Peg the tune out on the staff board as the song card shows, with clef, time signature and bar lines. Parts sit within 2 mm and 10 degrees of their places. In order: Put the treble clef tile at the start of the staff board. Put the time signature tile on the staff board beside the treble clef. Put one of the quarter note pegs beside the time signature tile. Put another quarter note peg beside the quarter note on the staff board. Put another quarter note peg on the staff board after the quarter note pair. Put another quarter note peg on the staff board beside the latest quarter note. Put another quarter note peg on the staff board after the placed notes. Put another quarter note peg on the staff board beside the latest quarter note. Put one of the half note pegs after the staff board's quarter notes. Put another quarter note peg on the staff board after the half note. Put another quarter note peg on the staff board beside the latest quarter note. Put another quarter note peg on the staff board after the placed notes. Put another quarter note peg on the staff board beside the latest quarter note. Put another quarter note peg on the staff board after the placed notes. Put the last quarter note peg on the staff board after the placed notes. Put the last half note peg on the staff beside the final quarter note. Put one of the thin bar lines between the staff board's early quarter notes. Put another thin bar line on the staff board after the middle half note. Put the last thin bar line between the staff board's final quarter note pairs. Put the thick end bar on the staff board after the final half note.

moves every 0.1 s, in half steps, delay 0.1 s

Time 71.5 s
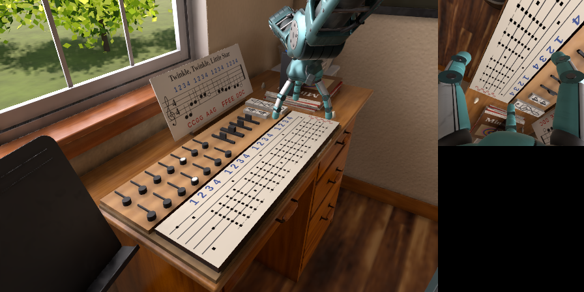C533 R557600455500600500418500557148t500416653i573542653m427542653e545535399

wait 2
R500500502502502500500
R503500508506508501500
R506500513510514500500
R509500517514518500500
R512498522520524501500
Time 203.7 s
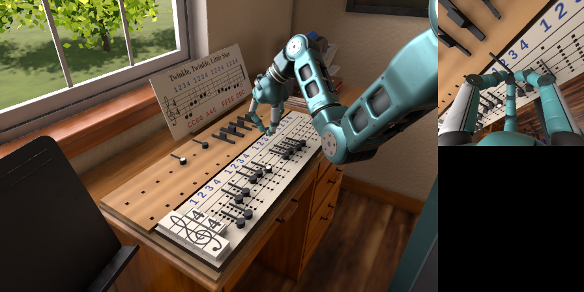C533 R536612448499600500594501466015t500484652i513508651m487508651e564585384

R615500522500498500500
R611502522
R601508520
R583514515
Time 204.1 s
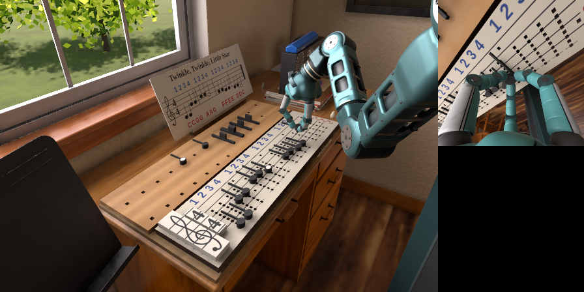C533 R559612452498600500594502466015t500484652i513508651m487508651e575584387

R556520509500500500500
R531524505
R511522502
R502516502
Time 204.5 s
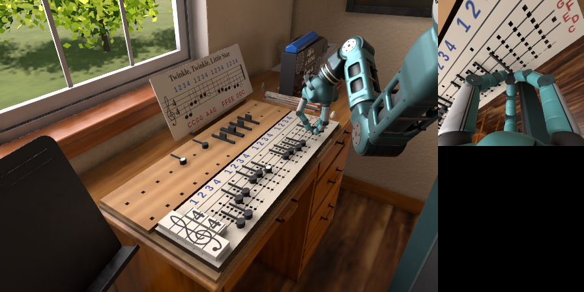C533 R570616454498600500594502467015t500484652i513508651m487508651e580584387

R498508500
R500504500
R500502500
hold
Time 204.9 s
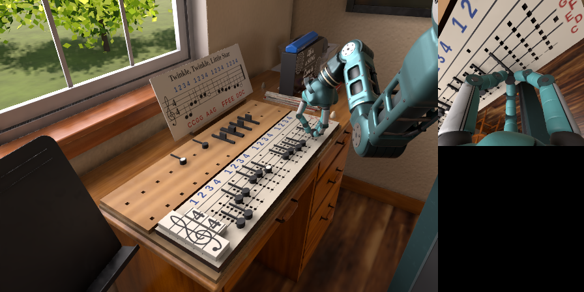C533 R570618454498600500594502467015t500484652i513508651m487508651e580584387

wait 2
R500502500
R500506500
R500510500
R500510500
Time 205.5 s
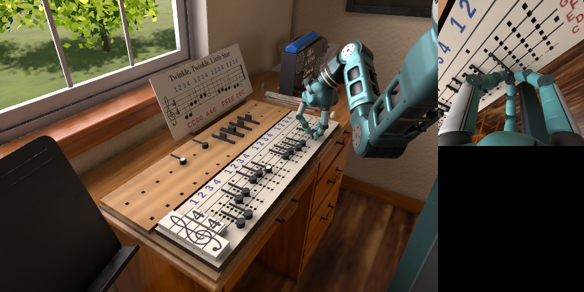C533 R570619454498600500594502467015t500484652i513508651m487508651e580584387

R500512500
R500512498
R500512500
R500508500
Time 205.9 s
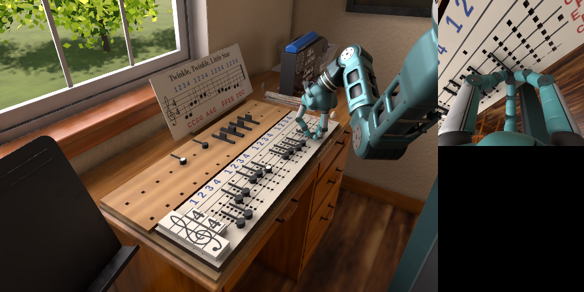C533 R570621454498600500594502466015t500484652i513508651m487508651e580585386

R500506500
R500502500
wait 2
R500502500t500507497i492495496m509495495
Rt500502499i498499499m502499499
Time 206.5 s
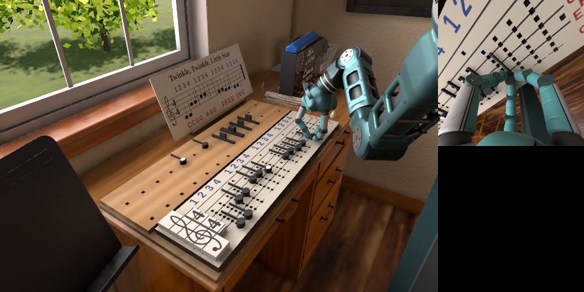C533 R570622454498600500594502466017t500483652i515508651m486508652e580585386

Rt500499500i501500500m499500500
Rt500498500i501501500m499501500
Rt500498500i501501500m498501500
R500498500t500498500i502501500m498501500
R500486500t500494500i506503500m494504500
R498472500i506504501m493504501
R494464499m495503501
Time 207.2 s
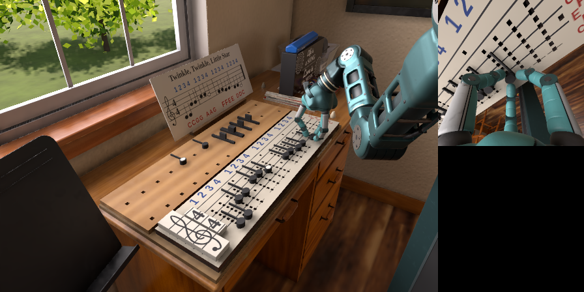C533 R569620454498600500594502466029t500477652i519511651m481511652e580584386

R484462499t500498501
R461464496
R436470494
R414484492
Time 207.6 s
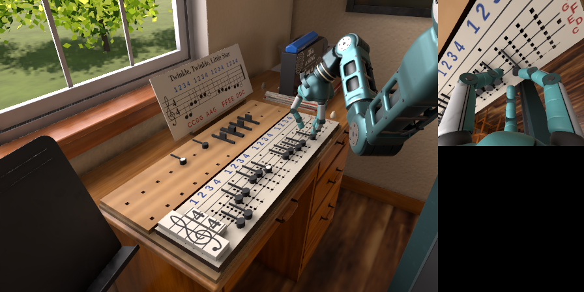C533 R564613454498600500594502466033t500475653i521512652m478512652e579584388

R401494492
R395500491
R393500491
R393500491500500500500
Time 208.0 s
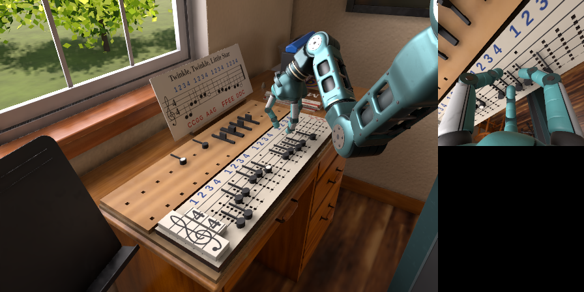C533 R541612452499600500594501466033t500475653i521512652m478512652e568584387

R393500489
R395500489500502500500
R395498491
R395498491
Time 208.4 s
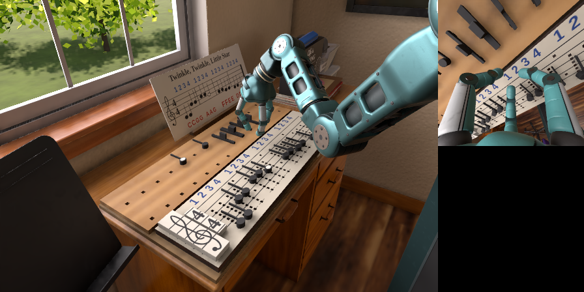C533 R522612450499600500594501466033t500475653i521512652m478512652e560582387

R395500491500500500500
R395500491
R397502491
R407510491502500500500
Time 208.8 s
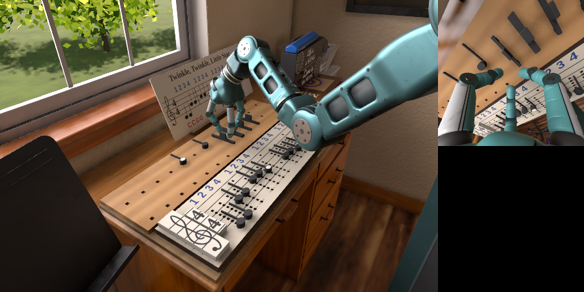C533 R498612448500600499594500466033t500475653i521512652m478512652e546577389

R422518493
R449524496
R473524498
R490520500
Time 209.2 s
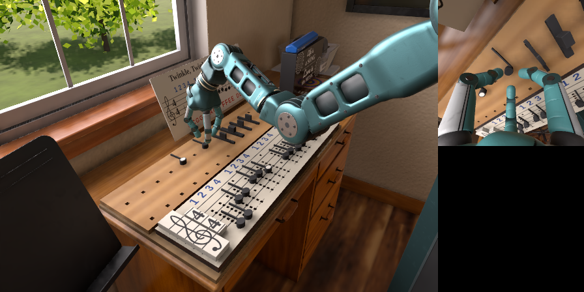C533 R487616447500600500594500466033t500475653i521512652m478512652e541574389

R496514499
R500510498500500500500
hold
R500502500
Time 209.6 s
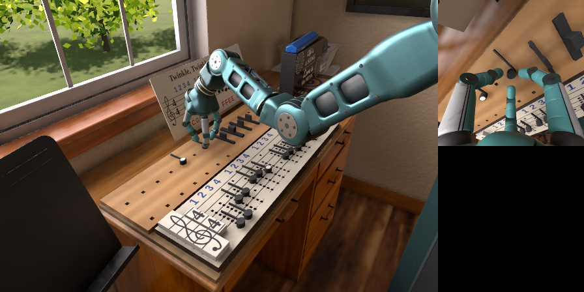C533 R486619447500600500594500466033t500475653i521512652m478512652e540574388

hold
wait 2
R502514502t500506500i496498500m505497500
R502526502500502500500i491495500m509495500
R502522502t500506500m504497500
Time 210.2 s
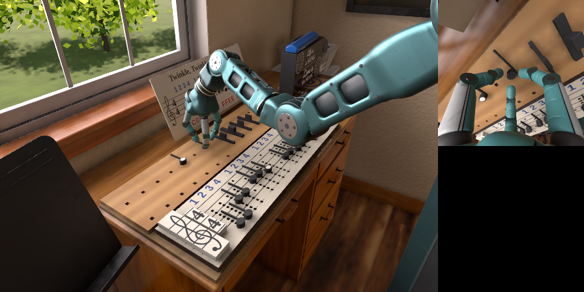C533 R486619447500600500594500466031t500476653i521512652m479512652e540574388

R500508500t500506500i496498500m505497500
Rt500503499i498499499m503498499
Rt500506497i494496496m508495496
Rt500508496i490494494m511494494
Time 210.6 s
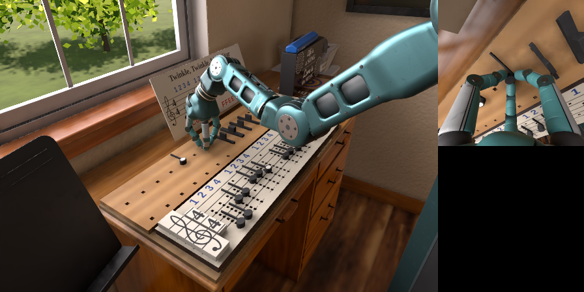C533 R486622447500600500594500465018t500483653i514508653m485509653e541575388

R500498500
R500486500
R502472502i492495496
R508464501
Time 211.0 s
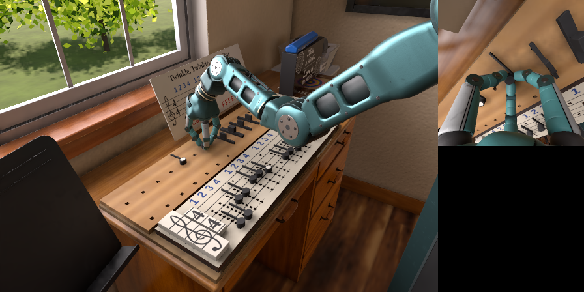C533 R486622447500600500594500465015t500484652i513507651m486508652e541574388

R519462503
R541464505
R564470510
R589482514
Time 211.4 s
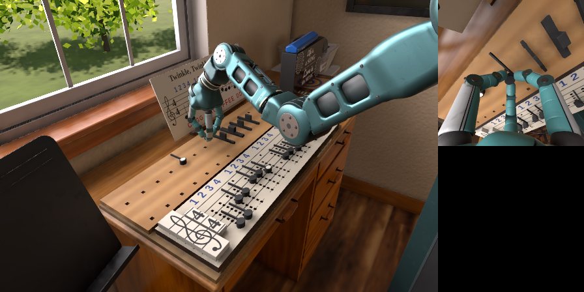C533 R490614448500600500594500465015t500484652i513507651m486508652e542575389

R604492515498498500500t500508496m511494494
R612498516i491494495
R612500516t500509496i490494495m512493494
R610502516500500500500t500510495i488493494m513493493
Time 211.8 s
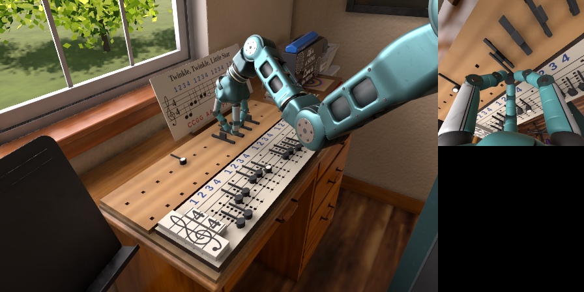C533 R513612451499600500594501466015t500484652i513507651m486508652e555580389

R610500516m513493493
R612500516i489493494m513493493
R612500518i489493494m513493493
R612502518500498500500
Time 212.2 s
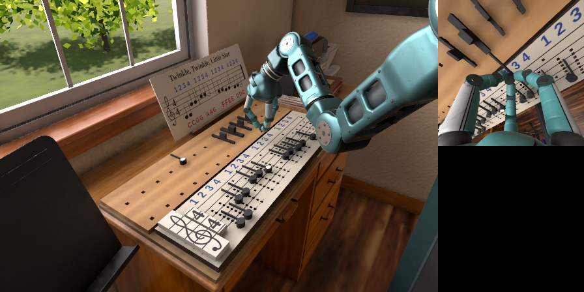C533 R533612454499600500594501465015t500484652i513507651m486508652e564582389

R610500516
R610500516
R608500517
R598506514
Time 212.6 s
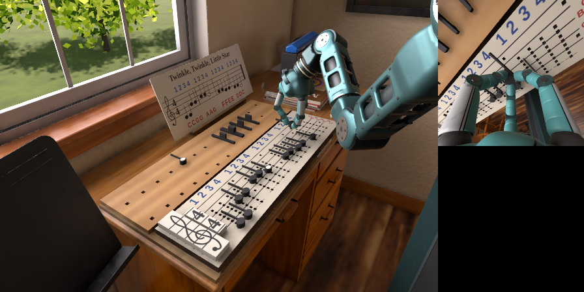C533 R556612457498600500594502466015t500484652i513507651m486508652e574581391

R579514511500500500500
R554522507
R531524505
R512520502500500500500
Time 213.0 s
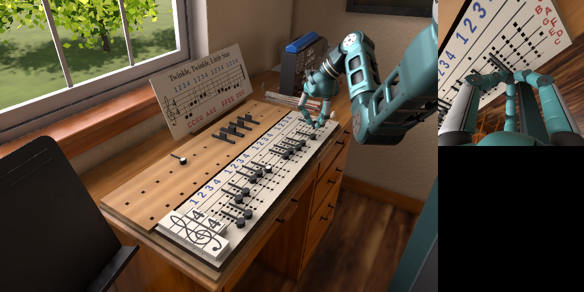C533 R573614460498600500594502466015t500484652i513507651m486508652e582580392

R502516500
R498510500
hold
hold
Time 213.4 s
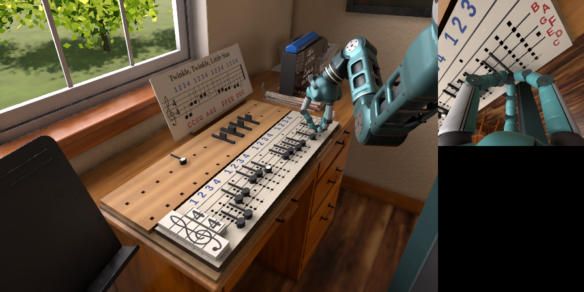C533 R574618460498600500594502466015t500484652i513507651m486508652e583580392

hold
R500502500
R500506500
R500508500
R500510500
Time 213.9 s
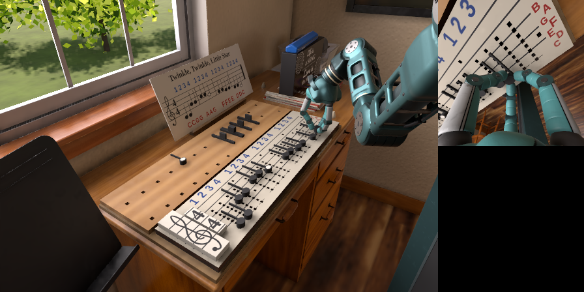C533 R574619460498600500594502466015t500484652i513507651m486508652e583580392

R500512500
R500512498
R500512500
R500510500
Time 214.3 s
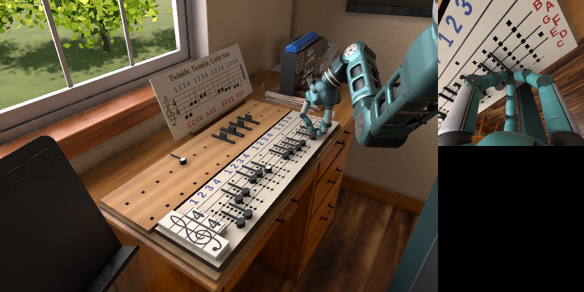C533 R574621460498600500594502466015t500484652i513507651m486508652e583581391

R500506500
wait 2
R500502500t500507497i493495496m509495495
R500504500t500502499i498499499m502499499
Rt500499500i501500500m499500500
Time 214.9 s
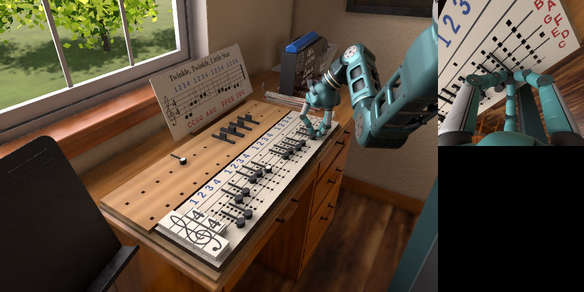C533 R574622460498600500594502466016t500483652i513508651m486508652e583581391

Rt500499500i501501500m499501500
R500502500t500498500i502501500m498501500
R500498500t500498500i502501500m498501500
R500488500t500493500i506504500m494504500
R498474500
R494464499i505503501m495503501
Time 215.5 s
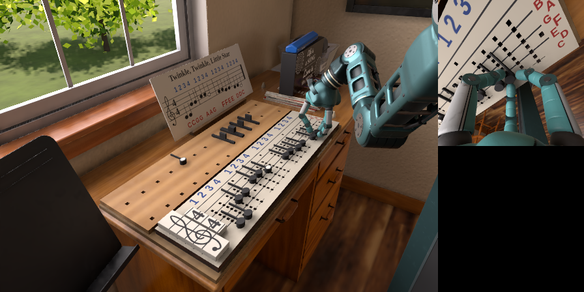C533 R574621460498600500594502466026t500478652i518510651m482511652e583581391

R483460495
R461464486
R438470480
R416484471
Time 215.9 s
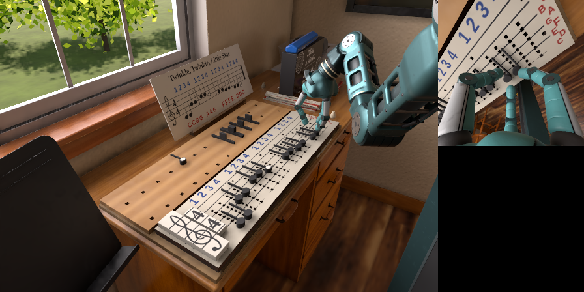C533 R569613459498600500594502466033t500475652i521512652m478513652e581580392

R404494469
R397500466
R395500467500500500500
R397500466
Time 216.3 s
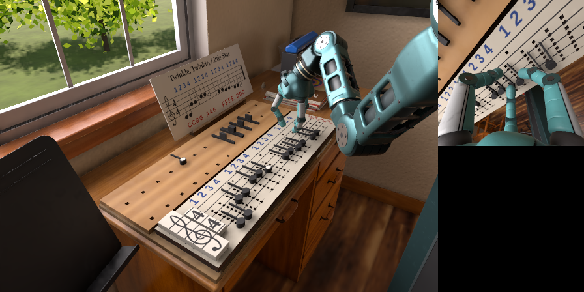C533 R549612452498600500594501466033t500475652i521512652m478513653e573583388

R397500466
R397500466500500500500
R397500466
R397500466
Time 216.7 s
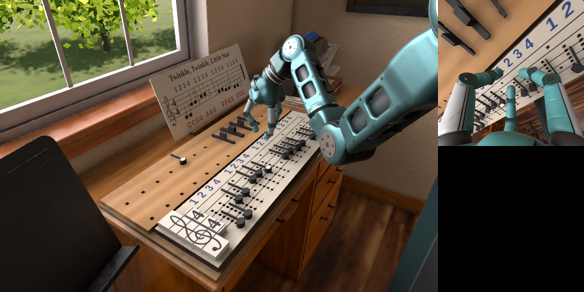C533 R525612445499600500594501466033t500475652i521512652m478513653e561585383

R397500466500502500500
R397500466
R397500466500500500500
R397498466
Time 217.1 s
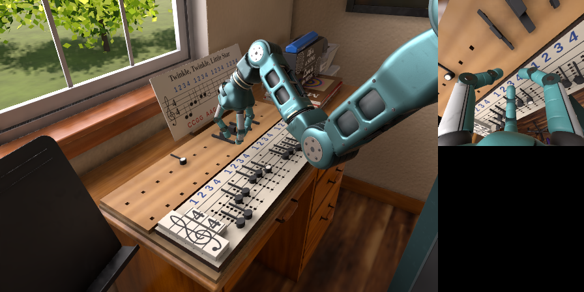C533 R507612439500600500594500466033t500475652i521512652m478513653e553584381

R397498466
R397500466
R397502466
R408510471500500500500
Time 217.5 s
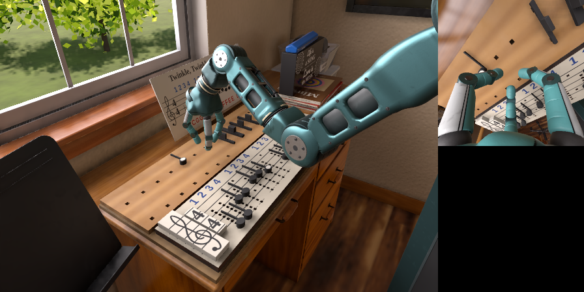C533 R486612432500600500594500466033t500475652i521512652m478513653e543581380

R425518476
R451524484
R474526490
R489520498
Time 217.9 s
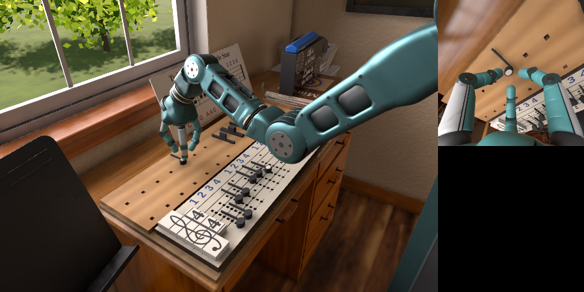C533 R472616427501600500594499466033t500475652i521512652m478513653e534577378

R498514500
R500508500
R500506500
hold
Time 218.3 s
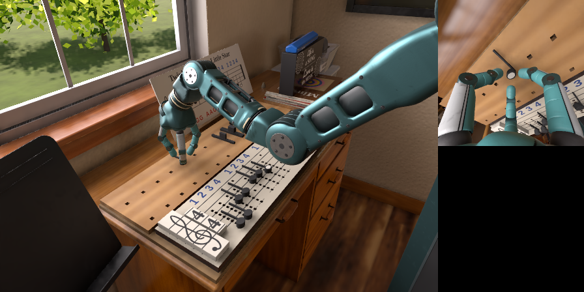C533 R471618427500600500594500466033t500475652i521512652m478513653e534578378

hold
hold
R502514500500502500500t500505500i495497500m505497500
R502526500500504500500t500510500i491495500m509495500
R502522498t500502500i497498499m504498499
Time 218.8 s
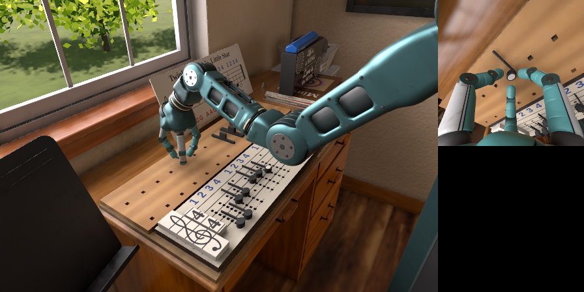C533 R471620427500600500594500465028t500478652i519511653m480511653e534578378

R500508500t500506498i491495496m509495496
Rt500503500i497498500m503498500
R500500500t500503499i497498499m503498499
Rt500506497i492496496m508495496
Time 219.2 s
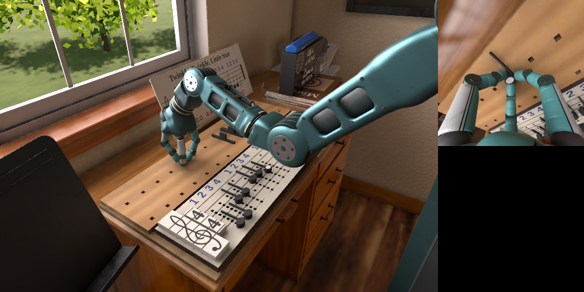C533 R471622427500600500593500464017t500482652i514508652m486508652e535579377

R500498498t500510495i486492492m514492492
R500486500
R502474500i488493493
R507464503
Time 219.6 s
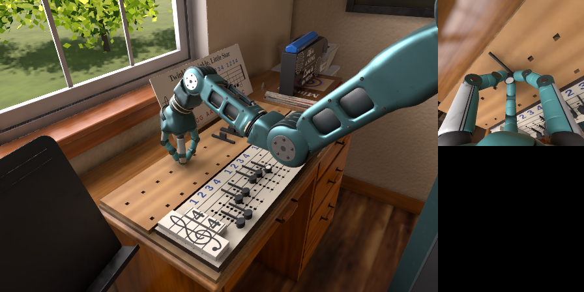C533 R471621427500600500593500464014t500483651i512507651m487507651e535579377

R517462505
R541464514m512493493
R566470521
R588482532
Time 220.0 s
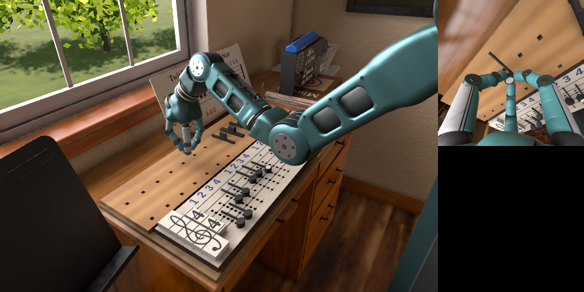C533 R477613429500600500593500464014t500483651i512507651m487507651e536579378

R603492536
R610498539500498500500
R610500539
R610500539
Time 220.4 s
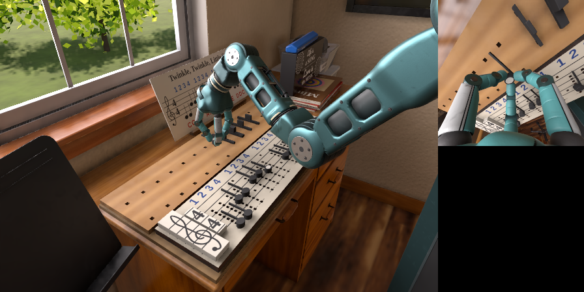C533 R498612436499600500594501465014t500483651i512507651m487507651e546582380

R609500537
R609500537
R612500538
R610500539
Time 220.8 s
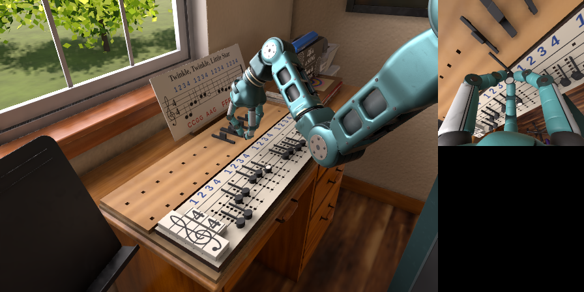C533 R520612444499600500594501465014t500483651i512507651m487507651e557585383

R610500539500498500500
R609500537
R609500537
R610500539
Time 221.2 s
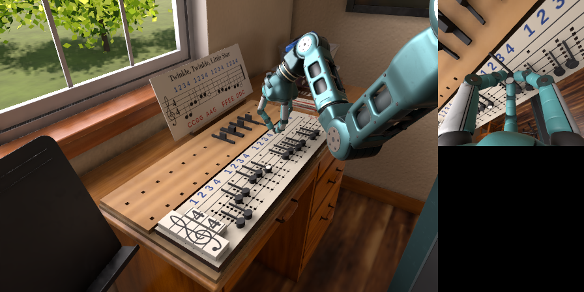C533 R543612452499600500594501466014t500483651i512507651m487507651e567584386

R610500539
R610500539
R607500537500500500500
R597506533
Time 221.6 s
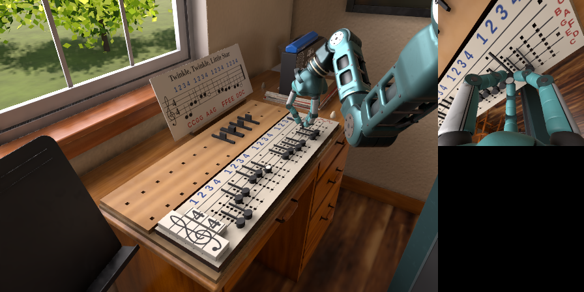C533 R565612459499600500594501466014t500483651i512507651m487507651e577581392

R582514527
R554522518500498500500
R528524510
R509522505
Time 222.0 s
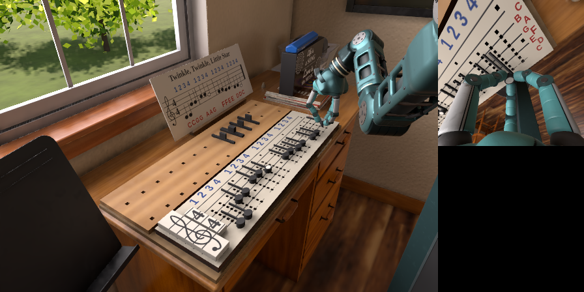C533 R580615464498600500594502467014t500483651i512507651m487507651e586576396

R502514502
R500508500
R500504498
R500502500
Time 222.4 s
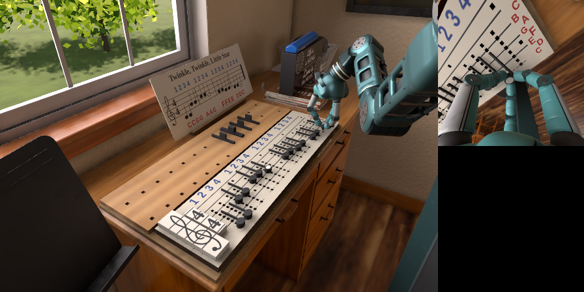C533 R581618465498600500594502467014t500483651i512507651m487507651e586576396

hold
R500500500
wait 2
R500504500
R502508500
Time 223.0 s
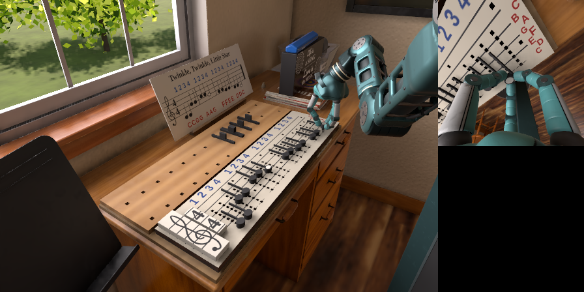C533 R581618465498600500594502467014t500483651i512507651m487507651e586577396

R502510498
R502510498m512492493
R500512500
R500512500m512492493
